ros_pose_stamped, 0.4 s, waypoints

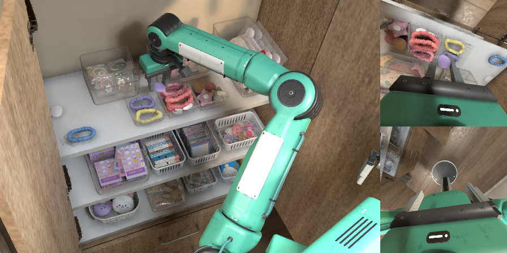R 327 -35 256, 0 0 -100, 0 -100 0, 110. L 507 582 114, 5 8 -100, -80 60 1, 34. Camera -344 229 1090, 60 17 -78, 37 -92 9
right_pose: {position: {x: 0.3273, y: -0.0355, z: 0.2563}, orientation: {x: 1.000, y: 0.000, z: -0.001, w: 0.001}}
right_gripper: {position: 0.1100}
left_pose: {position: {x: 0.5066, y: 0.5821, z: 0.1140}, orientation: {x: -0.447, y: 0.893, z: 0.025, w: 0.041}}
left_gripper: {position: 0.0336}

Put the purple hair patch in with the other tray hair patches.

right_pose: {position: {x: 0.3267, y: -0.0362, z: 0.2564}, orientation: {x: 1.000, y: 0.000, z: 0.000, w: 0.000}}
left_pose: {position: {x: 0.6235, y: 0.4790, z: 0.0978}, orientation: {x: -0.381, y: 0.923, z: 0.021, w: 0.042}}
left_gripper: {position: 0.0291}
